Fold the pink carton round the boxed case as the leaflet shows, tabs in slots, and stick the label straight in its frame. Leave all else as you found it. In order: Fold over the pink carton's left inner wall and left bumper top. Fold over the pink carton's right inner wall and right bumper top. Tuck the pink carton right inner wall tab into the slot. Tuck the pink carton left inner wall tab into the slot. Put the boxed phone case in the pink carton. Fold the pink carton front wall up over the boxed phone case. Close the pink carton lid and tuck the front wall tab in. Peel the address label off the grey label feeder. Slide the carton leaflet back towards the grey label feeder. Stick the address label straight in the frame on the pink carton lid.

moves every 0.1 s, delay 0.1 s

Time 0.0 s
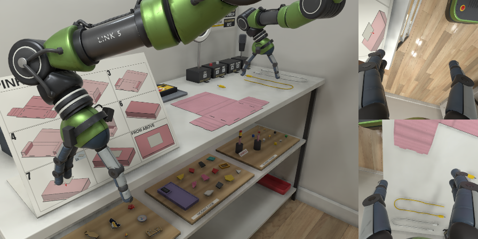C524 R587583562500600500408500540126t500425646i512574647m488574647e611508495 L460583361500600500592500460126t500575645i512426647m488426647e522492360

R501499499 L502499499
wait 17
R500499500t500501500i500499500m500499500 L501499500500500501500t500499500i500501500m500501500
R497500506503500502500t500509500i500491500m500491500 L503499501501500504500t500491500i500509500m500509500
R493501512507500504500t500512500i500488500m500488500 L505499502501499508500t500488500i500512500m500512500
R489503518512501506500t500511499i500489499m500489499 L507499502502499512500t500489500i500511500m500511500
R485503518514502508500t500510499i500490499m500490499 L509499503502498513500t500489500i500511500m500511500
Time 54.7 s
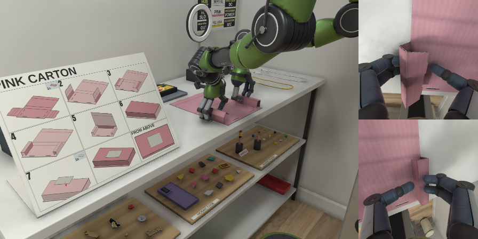C524 R565601532526593528564462567016t500484629i512517631m488517631e632520486 L530608497500600502568499573042t500531626i512472630m488472630e555519414

Ri500499502m500498502
hold
Rt500501500
R501507501i500499500m500498500
R501505502t500504498i500496499m500496499
R502503503t500507495i500493497m500493497
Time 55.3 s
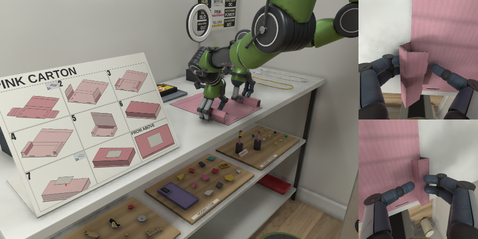C524 R565601532526593528564462567015t500485629i512517630m488518630e632520486 L530608497500600502568499573042t500531626i512472630m488472630e555519414

R503500503t500509494i500492497m500492497
R503499503t500506496
R502498503t500503500i500497500m500497500
R502500502t500499503i500500502m500500502
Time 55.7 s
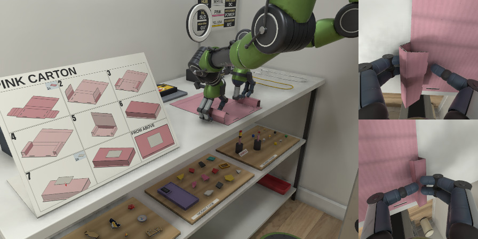C524 R566601533526593527564463567001t500492625i512511627m488511627e633520485 L530608497500600502568499573042t500531626i512472630m488472630e555519414

Rt500498503i500501502m500501502
R500503501
Rt500498502m500501502
R500504500t500495502i500502502m500502502
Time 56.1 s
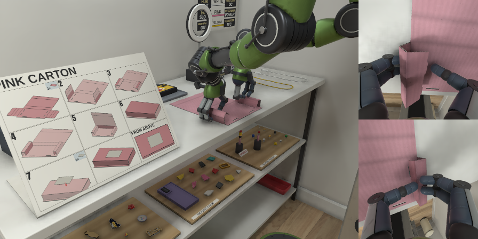C524 R566601533525593527564463567003t500491628i512511628m488511628e633520485 L530608497500600502568499573042t500531626i512472630m488472630e555519414

R499504500i500502503m500503503
Ri500503503
Ri500502503m500502503
R500505500
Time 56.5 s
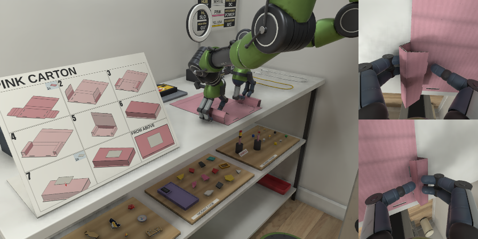C524 R566601533525593527564463567011t500486629i512514630m488514630e633520485 L530608497500600502568499573042t500531626i512472630m488472630e555519414

hold
R499500500i500500502m500500502 L499500500500500500500
hold
R500501501 L500501501
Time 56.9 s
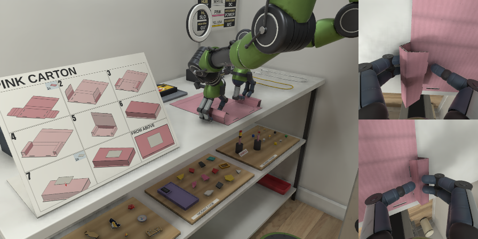C524 R566601533526593527564463567011t500486629i512514631m488514631e633520485 L530608497501600502568498573042t500531627i512472630m488472631e556519413

R500501501i500499501m500499501
hold
hold
R500503500i500499500 L501507497498500501500
R501505500m500499500 L502513494497500502500
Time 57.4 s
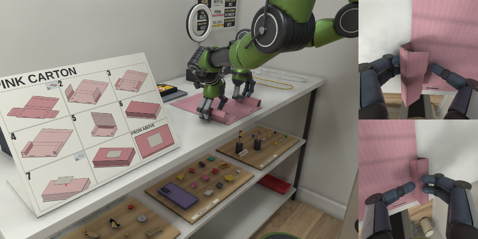C524 R566601533526593527564463567010t500486629i512514632m488514632e633520485 L530608497501600502568498573042t500531628i512472631m488472631e555519413

L503514493
Ri500499500 L503514493
Ri500499500m500499500
hold
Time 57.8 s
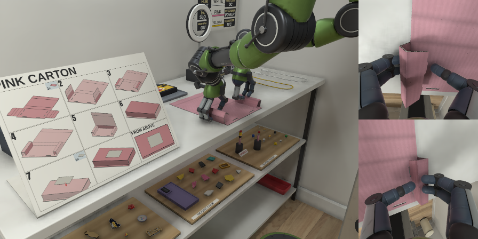C524 R566601533525593527564463567010t500486629i512513631m488513631e633520485 L530608497500600502568499573042t500531626i512472630m488472630e555519414

L502513493497500501500
hold
R500504499t500498501i500501501m500501501
R498505498t500498500
R497506497m500502501
R497507496i500501501
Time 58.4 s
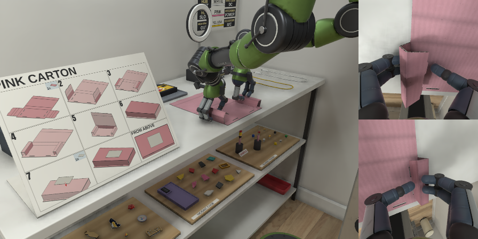C524 R566601533526593527564463567013t500485630i512515630m488515630e633520486 L530608497500600502568499573042t500531626i512472630m488472630e555519414

R497507496
hold
Ri500498501m500498501
Ri500496500m500497501
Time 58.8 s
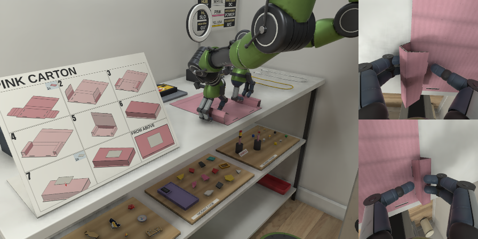C524 R565601532526593528564462567017t500484629i512518631m488518631e632520486 L530608497500600502568499573042t500531626i512472630m488472630e555519414

Rm500496501
Ri500495500m500495501
hold
Ri500494500m500494501 L502506494498500501500
Ri500493500 L501498494498501500500
Rm500493500 L499492492
Ri500493500 L497488491498501502500
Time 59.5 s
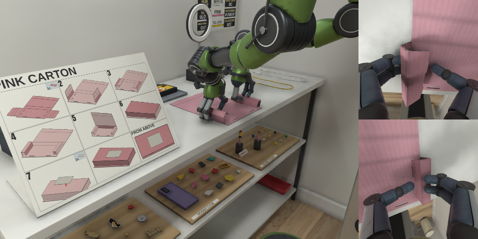C524 R565601532526593528564462567016t500484629i512517631m488517631e633520486 L530607496501600501569499573043t500532628i512473630m488473631e556519413

Rm500493500 L497487496498500503500t500499501i500497500m500497500
Ri500492499m500492500 L500490500497500503500
L504494504
L506495506497500502500i500499500
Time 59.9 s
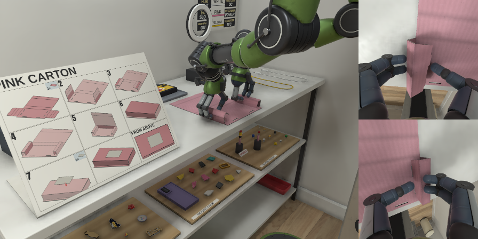C524 R565601532526593528564462567015t500484629i512517631m488517631e633520486 L530604495498600499569502573044t500532629i512470630m488471631e557519411

Rm500492499 L506497506
Ri500492499 L506498506
L505500505i500502500m500502499
Rm500491498 Lm500503499
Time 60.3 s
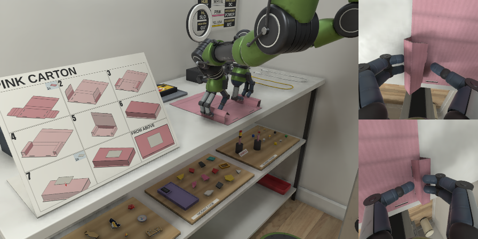C524 R565601532526593528564462567015t500484629i512516631m488517631e633520486 L532603497497600497569505572046t500531629i512468631m488468631e557519413

Ri500493498 L500498501i500503499
L498494498i500504499m500504499
L498490498
L498487499
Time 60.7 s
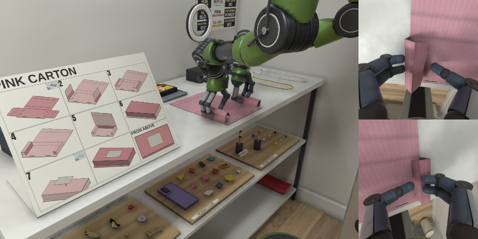C524 R565601532526593528564462567013t500484629i512514630m488515630e633520486 L531602497497600497569505572045t500531629i512470631m488470631e557519412

L499490499m500503499
Ri500496500m500494500 L500494499i500499500m500500499
Ri500496501 Lm500499500
Ri500497501
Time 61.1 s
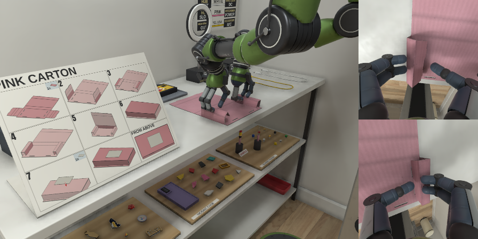C524 R565601532526593527564462567012t500484629i512513629m488514630e632520486 L531599497497600497569505572043t500531629i512471630m488471630e557519411

Rm500495501
Ri500498501
Ri500498502
Ri500499502
Rm500496501 L499501500
Ri500500502m500496501
L499500501
hold
Ri500500502m500496501
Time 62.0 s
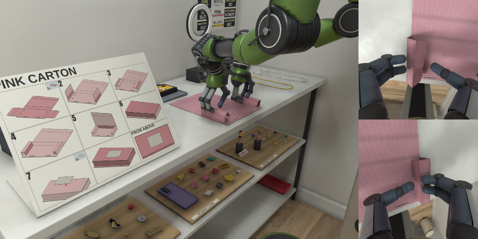C524 R565601532526593527564462567013t500484629i512513630m488514630e632520486 L531599497497600497569505572044t500531629i512470630m488471630e557519412

Ri500501502
Rm500497501
Ri500501503 Lt500493500i500506500m500506500
Ri500501503m500497502 L499499499499500501500t500488500i500512500m500511500
Ri500502503 Lt500488500i500512500m500511500
L499499499t500489500i500512500m500511500
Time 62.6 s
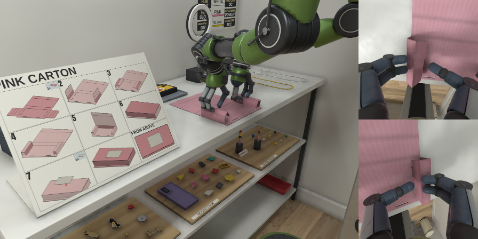C524 R564601532526593527564462567013t500484629i512514630m488515630e632520486 L531599497496600496569505572029t500523629i512478630m488478630e557519412

L499499499499500501500t500497498i500502499m500502499
Ri500502503 L499500498499500501500
L499500498498500502500t500497498i500503499m500503499
L499501499497500503500
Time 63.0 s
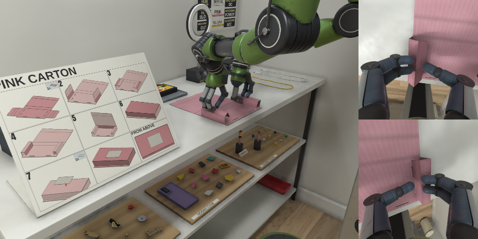C524 R564601532526593528564462567013t500484629i512514630m488515630e632520486 L530599497495600495569507572018t500517628i512483630m488483630e557519412

L499501499496500504500t500501502i500500501m500500501
Ri500503503 L499501499494500506500t500501501i500500501m500500501
L499501498492500508500t500499500i500501500m500501500
L499501499490500510500t500497499i500503499m500503499
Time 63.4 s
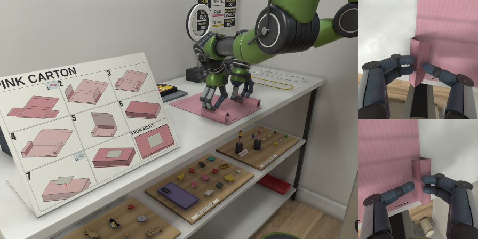C524 R564601532526593528564462567014t500484629i512514630m488515631e632520486 L530599496490599490568514572015t500516628i512484630m488484630e557519413

L499502499488500512500t500500501i500501500m500501500
L500503500487500513500t500499500i500502500m500501500
Ri500503504 L501503500488500511500i500501500m500501500
L501503501492500508500t500498499i500502499m500502500
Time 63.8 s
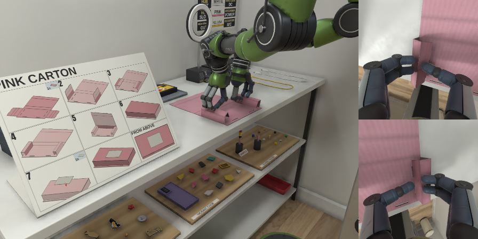C524 R564601532526593528564462567014t500484629i512514630m488515631e632520486 L529600495478595477565532569012t500515628i512486630m488486630e557518418

Ri500504504 Lt500498499
L500502500
Rm500496501 L500501500500500500500
L500501500t500499500
